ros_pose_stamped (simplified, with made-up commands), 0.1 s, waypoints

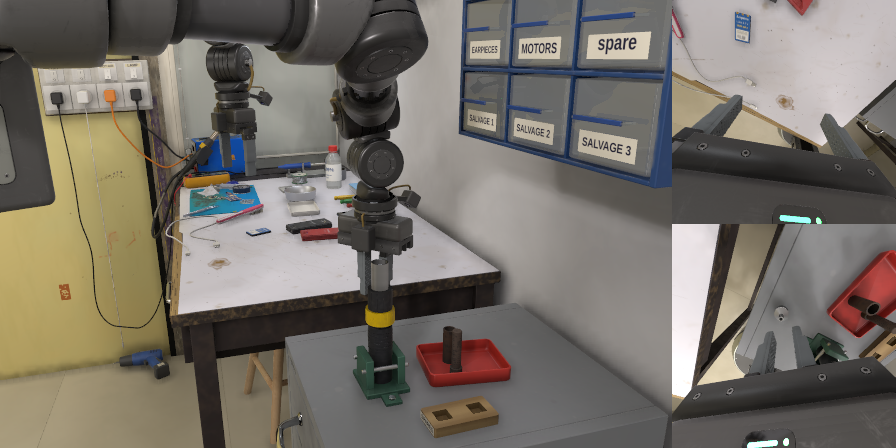R 577 -81 95, 0 0 -100, 37 -93 0, 24. L 542 344 238, 0 0 -100, 0 -100 0, 110. Base. Camera 72 -749 460, 52 80 -29, 83 -55 -3
right_pose: {position: {x: 0.5771, y: -0.0813, z: 0.0948}, orientation: {x: -0.982, y: -0.190, z: 0.002, w: 0.002}}
right_gripper: {position: 0.0240}
left_pose: {position: {x: 0.5415, y: 0.3442, z: 0.2378}, orientation: {x: 1.000, y: 0.000, z: 0.000, w: 0.000}}
left_gripper: {position: 0.1100}
base: {forward: 0.0000, left: 0.0000, turn_left: 0.000}

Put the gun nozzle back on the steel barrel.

right_pose: {position: {x: 0.5798, y: -0.0763, z: 0.0711}, orientation: {x: -0.981, y: -0.193, z: -0.001, w: 0.001}}
right_gripper: {position: 0.0233}
left_pose: {position: {x: 0.5414, y: 0.3442, z: 0.2377}, orientation: {x: 1.000, y: 0.000, z: 0.000, w: 0.000}}
base: {forward: 0.0005, left: 0.0000, turn_left: 0.000}
